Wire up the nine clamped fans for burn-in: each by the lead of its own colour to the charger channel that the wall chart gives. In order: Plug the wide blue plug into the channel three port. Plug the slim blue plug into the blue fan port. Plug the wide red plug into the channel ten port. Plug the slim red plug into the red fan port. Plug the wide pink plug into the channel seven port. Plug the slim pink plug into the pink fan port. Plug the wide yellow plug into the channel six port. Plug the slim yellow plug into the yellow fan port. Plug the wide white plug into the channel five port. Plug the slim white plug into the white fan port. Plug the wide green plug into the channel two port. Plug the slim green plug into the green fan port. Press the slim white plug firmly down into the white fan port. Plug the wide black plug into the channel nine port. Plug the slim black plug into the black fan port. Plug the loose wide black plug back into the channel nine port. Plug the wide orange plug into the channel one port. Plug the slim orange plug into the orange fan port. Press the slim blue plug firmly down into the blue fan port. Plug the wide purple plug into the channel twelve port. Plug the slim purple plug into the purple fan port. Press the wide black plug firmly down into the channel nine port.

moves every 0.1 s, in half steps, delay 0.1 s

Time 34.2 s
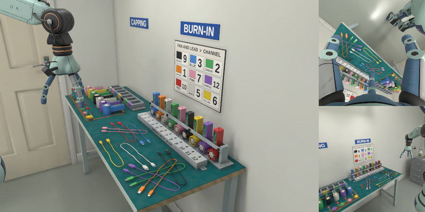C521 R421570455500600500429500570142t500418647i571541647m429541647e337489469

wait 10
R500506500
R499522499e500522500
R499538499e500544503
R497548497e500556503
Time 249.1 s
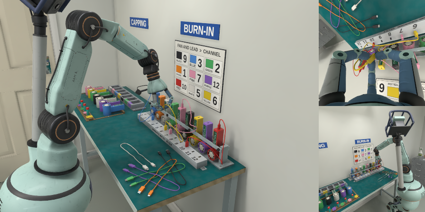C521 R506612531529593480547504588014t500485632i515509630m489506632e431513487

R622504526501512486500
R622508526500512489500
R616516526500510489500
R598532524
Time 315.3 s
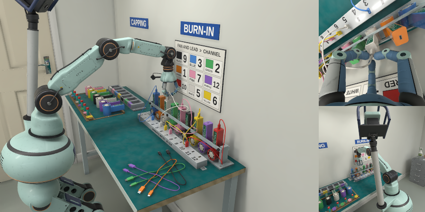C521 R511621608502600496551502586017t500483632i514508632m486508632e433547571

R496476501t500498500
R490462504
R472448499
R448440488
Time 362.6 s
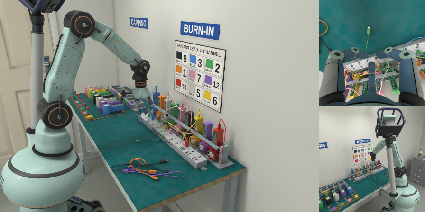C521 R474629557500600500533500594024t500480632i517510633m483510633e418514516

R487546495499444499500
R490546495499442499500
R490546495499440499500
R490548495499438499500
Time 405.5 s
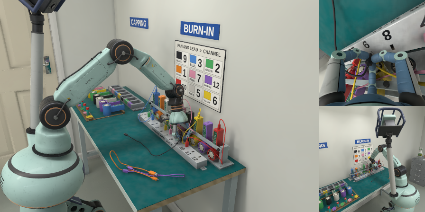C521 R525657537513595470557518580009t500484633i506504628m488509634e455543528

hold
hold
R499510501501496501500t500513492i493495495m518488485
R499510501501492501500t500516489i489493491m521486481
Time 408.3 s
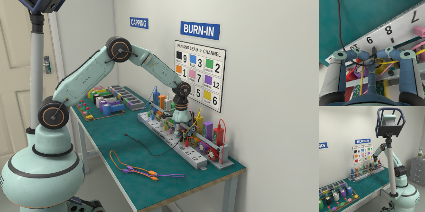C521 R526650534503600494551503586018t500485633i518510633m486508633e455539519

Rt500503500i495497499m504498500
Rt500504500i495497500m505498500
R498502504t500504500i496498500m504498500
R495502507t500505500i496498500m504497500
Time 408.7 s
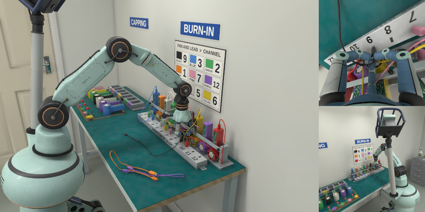C521 R526650535502600496551503586007t500490633i511506633m491505633e455539518

R495504507t500505500i500501500m505497500
R497508506t500505500i501501500
R497512503t500506499m501500499
R500514500t500502498m502499498
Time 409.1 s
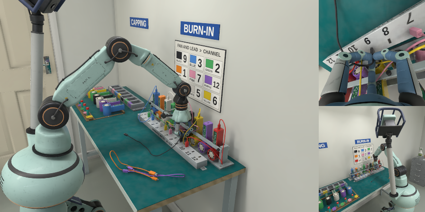C521 R525651536502600496551502586001t500494634i511506632m493504634e455539519

R500516497t500504497i494497497m507495495
R500518497t500504497i493495496m508494495
Ri492495496m508494495
Rt500505497i492495495m509494494
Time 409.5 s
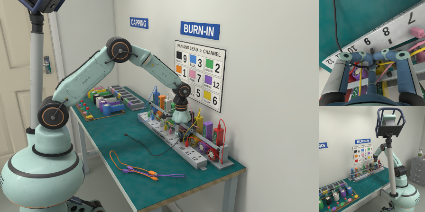C521 R525652536503600496551502586001t500495632i511506632m494504633e455540519

hold
Rt500506496i490495494m510493493
hold
R500508500t500502497i494497496m506496495
R500504500t500492500i501501499m497502498
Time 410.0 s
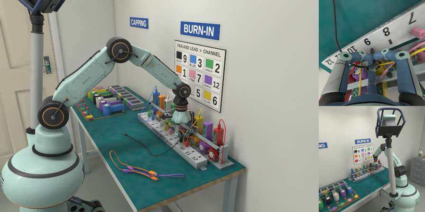C521 R525652536503600496551502586001t500495632i511506632m494504633e455540519

R500500500t500486502i506504500m490505500
R499496499t500486503m489507501
R500494500t500490501i506504501
R500490500t500496500i502502501m497502501
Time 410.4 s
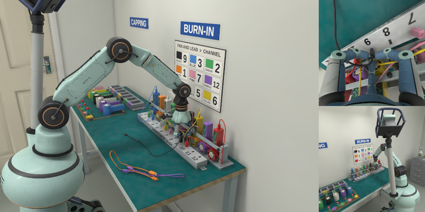C521 R525652536502600496551503586020t500481634i516509632m485509632e455540519

R496476504t500500499
R487460507
R469440502
R448430494500498500500
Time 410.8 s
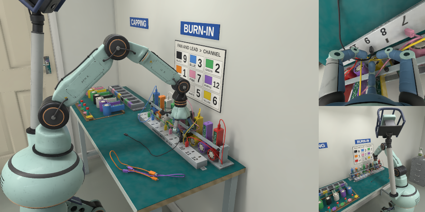C521 R523645537502600496551502586024t500480633i517510633m483510633e453537519

R421434491500494500500i500499500
R401448496501492501500
R393468520500492503500
R392486545500490503500
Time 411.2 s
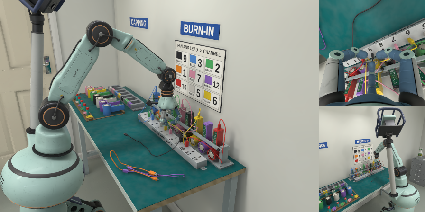C521 R505632536503600497547501588024t500480633i517510633m483510633e437523515

R397502562500488503500
R398508572500488503500
R398510575500488503500
R401510572501488501500
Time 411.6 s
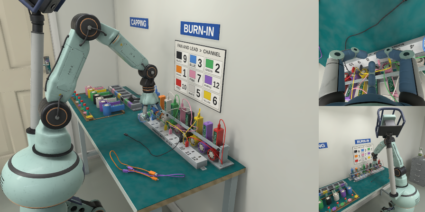C521 R485633548503600496541502591024t500480633i517510633m483510633e424516516

R401512572501488501500
R401518572501490501500
R412544564503490503500
R428568552503492503500
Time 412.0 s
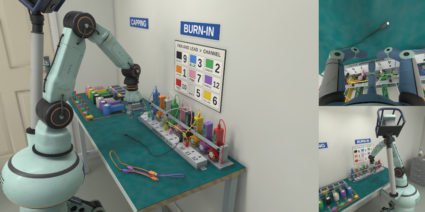C521 R462636565504600496532502595023t500480633i517510633m483510633e417514519

R452582536501494501500
R475582517501494501500
R490570507
R497548503
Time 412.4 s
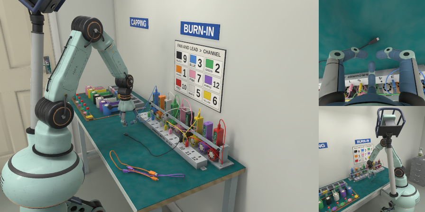C521 R453653571503600497528502596023t500480633i517509633m483510633e422520529

R500524500
hold
hold
hold
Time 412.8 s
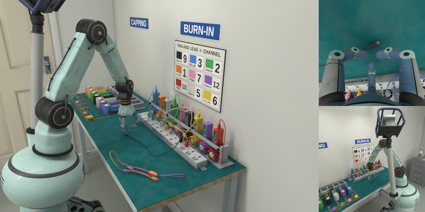C521 R453658572503600497527502596023t500480633i517509633m483510633e425523533

R488518484500502500500
R476536471500504500500
R481534477500504500500
R493524493
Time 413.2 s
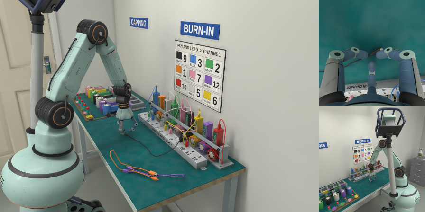C521 R450663568502600497529502596023t500480633i517509633m483510633e426523534

R500514500
R501508501
R506504503
R510502507
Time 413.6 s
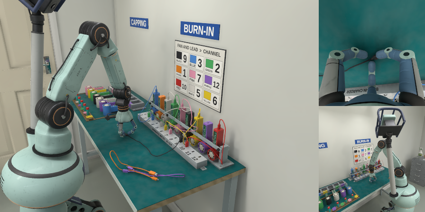C521 R450665568502600497530502595023t500480633i517509633m483510633e427525536

R512500510
R509500510
R509500510
R509500510
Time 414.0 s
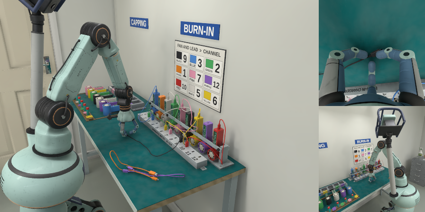C521 R452666570502600497530502595023t500480633i517509633m483510633e428526537

R507502510
R505502509
R504500507
R504500504
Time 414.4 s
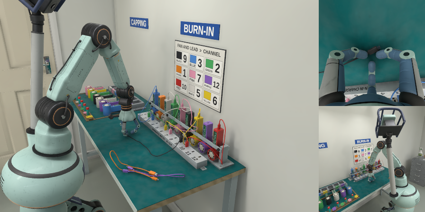C521 R453666572502600497530502595023t500480633i517509633m483510633e429527538

hold
hold
hold
R499492501
R497484503
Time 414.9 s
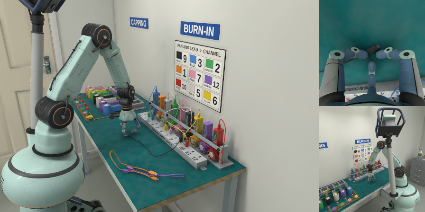C521 R454666572502600497530502595023t500480633i517509633m483510633e429527538

R490476504
R483472508
R487472507
R496476504
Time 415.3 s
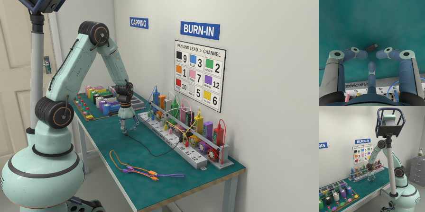C521 R452661573503600498530502595023t500480633i517509633m483510633e426525536

hold
R500496500
hold
hold
R493522493500496500500
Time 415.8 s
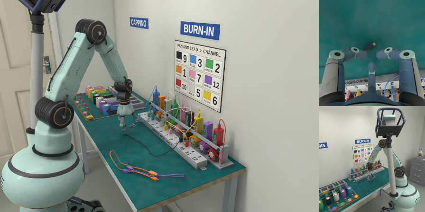C521 R451658574503600498530502595023t500480633i517509633m483510633e424523534

R489542485500492500500
R493540490500494500500
R496530496
R499518499
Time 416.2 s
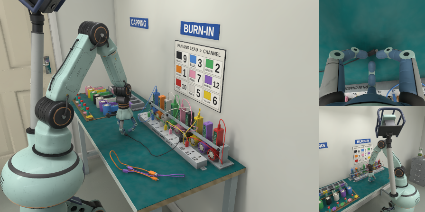C521 R450664572502600497526502597023t500480633i517509633m483510633e427526537

R500512500
R501508501
hold
Ri500501501
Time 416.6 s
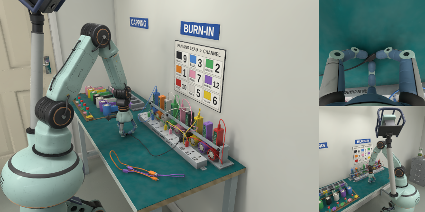C521 R450667572503600498526502597023t500480633i517509632m483510633e428527539

hold
hold
hold
hold
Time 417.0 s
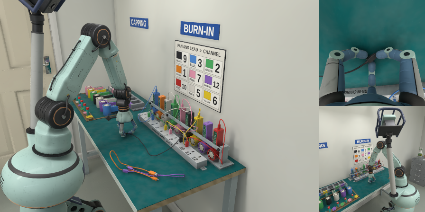C521 R450667572503600498526502597024t500480633i517509632m483510633e428527539

R501504499t500505500i500501501m505497500
R501506499
Rt500505500m505497500
Rt500499500i501501501m505497499
Rt500501499i498500500m502499498
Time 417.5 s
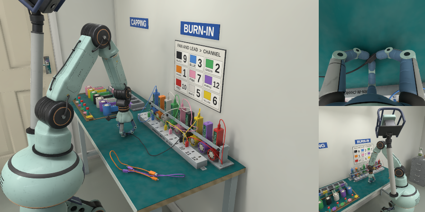C521 R450668572503600498526501597017t500485633i517510631m488507633e428528539

Rt500503497i495498498m504498496
Rt500505497i494497498m505497495
R500502500m505497496
R500494500
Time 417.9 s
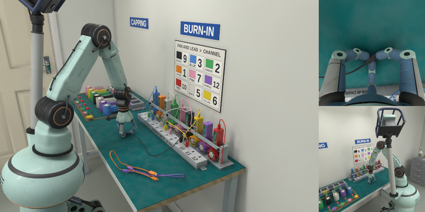C521 R450668572503600498526501597015t500485632i516509630m489507632e428528539

R501486499
R500476497t500502499i497498500m504497498
R500466500i499499500m502498499
R500464500
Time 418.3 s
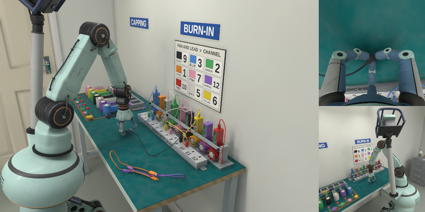C521 R450664572503600498526502597014t500485632i515508631m489507632e427526537

R500470500i498499498m502497498
R500482500
hold
hold
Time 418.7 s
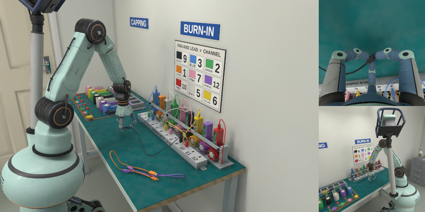C521 R450659572503600498526502597015t500485632i515508631m489507632e424522534

hold
R500480500m503497498
R500456500499502499500i497498498
R500430500497504497500
R503412497496504496500
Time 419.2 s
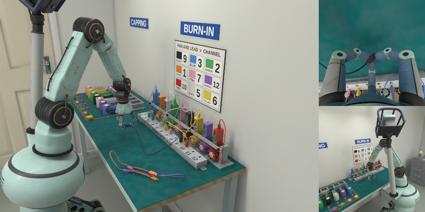C521 R450654572503600497527502596015t500485632i515508631m489507632e422520531

R513400485496506493500t500503498m504496497
R527400470495508491500t500504498i496498498
R545410451492510491500i495497497m505496497
R558424436491510490500m505496496
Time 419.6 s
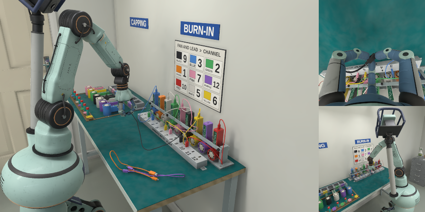C521 R453633568508600495531503595014t500485632i515508631m489506632e412512518

R568440426492510488500
R574450421492512488500
R582458427492512488500
R593464439492510486500
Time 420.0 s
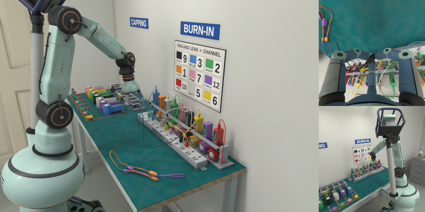C521 R466619553515598489539505592014t500485632i515508631m489506632e406509508

R605472463492510486500
R615482489492512486500
R620492512492510486500
R619500526493510487500
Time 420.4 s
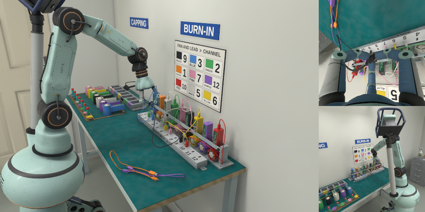C521 R488612544522596483547505588014t500485632i515508631m489506632e412511511

R620502533493508487500
R619506535496508487500
R617512536496506487500
R615518536496504490500
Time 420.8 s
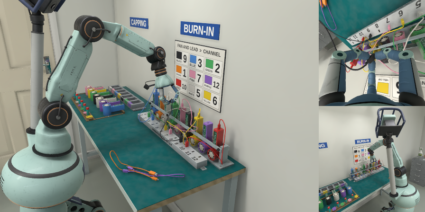C521 R514612550528593477553505585014t500485632i515508631m489506632e428520521

R595532529499502493500i495496496m504495497
R571546521
R545548516500500497500
R524542511
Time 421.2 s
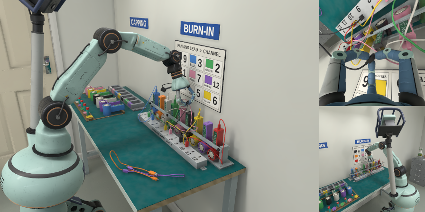C521 R534618556532592475555504583014t500485632i515508631m489506632e443533529

R510526505i496497497m503497498
Rt500503499i497498498m502497499
hold
Rt500503498
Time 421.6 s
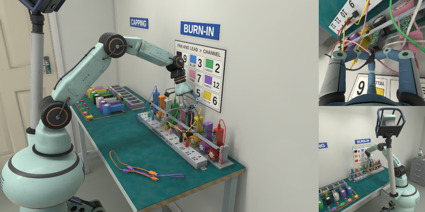C521 R537623557532591475555504583014t500485632i515508631m488506632e447537531

hold
R500502500
R504506496503500497500
R509512492504500496500
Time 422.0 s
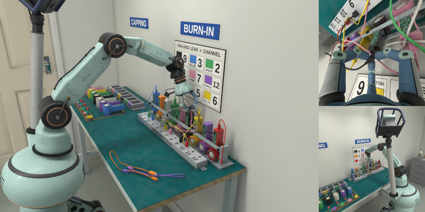C521 R537623557532591475555504583014t500485632i515508631m488506633e447536531

R509512492
R506508495i498498498
R503504497498498504500m502498498
R499504499497498508500
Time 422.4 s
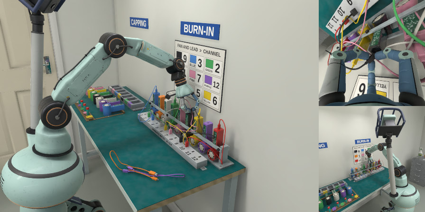C521 R539625556534591477555501583014t500485632i515508630m488506633e447537530

R499502501495500515500i499501500m503498498
R500500506498500521500
R498498510502498523500i498500499m505497497
R497496511505498523500i498499499
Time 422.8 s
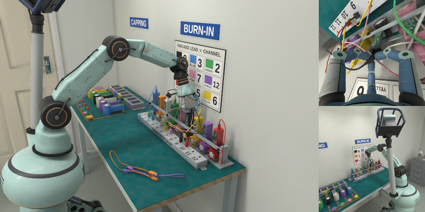C521 R538626556524594475554509584014t500485632i514508630m487506633e451541531

R497496511506500519500i499499500
R497498511509500516500i499499500m505497497
R495498510511500512500t500505498i498498499m508496495
R495498510512500508500t500504498i498499499m507497496
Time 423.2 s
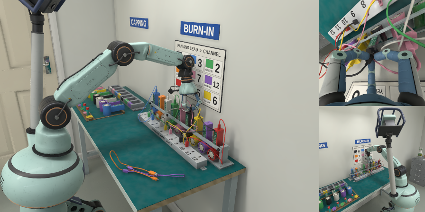C521 R537625558511597480552512585013t500485632i512507630m488506632e455546532

Rt500505498m507496495
Rt500503499i501501501m504496497
Rt500502500i502502502m502496499
hold
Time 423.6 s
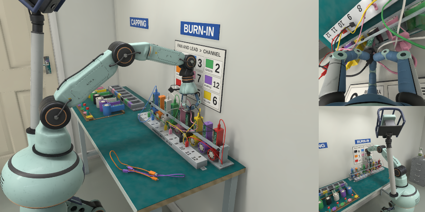C521 R536625560508599485551509585010t500486632i511506629m491508632e456546531

Ri501501501
Rm503496498
hold
R500496500
